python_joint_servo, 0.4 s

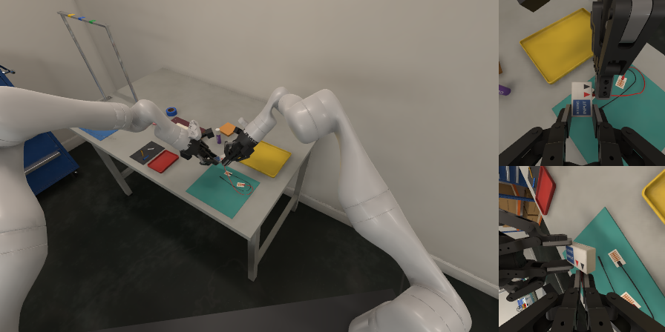R joints 21 63 27 58 -70 82 28, 654 1 90, -14 69 -71, 12 -70 -71, 3. L joints -6 55 -30 75 -16 40 82, 673 58 91, 13 -59 -79, -98 -20 -2, 29. Camera 23 -10 742, 67 -8 -74, -12 -99 0
right.servo_j([0.367, 1.108, 0.464, 1.005, -1.225, 1.428, 0.484])
right.gripper.move(0.003)
left.servo_j([-0.110, 0.965, -0.520, 1.311, -0.287, 0.694, 1.427])
left.gripper.move(0.029)

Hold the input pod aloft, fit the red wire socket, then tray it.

right.servo_j([0.381, 1.061, 0.460, 1.119, -1.224, 1.386, 0.543])
right.gripper.move(0.000)
left.servo_j([-0.108, 0.970, -0.528, 1.309, -0.286, 0.717, 1.433])
left.gripper.move(0.000)
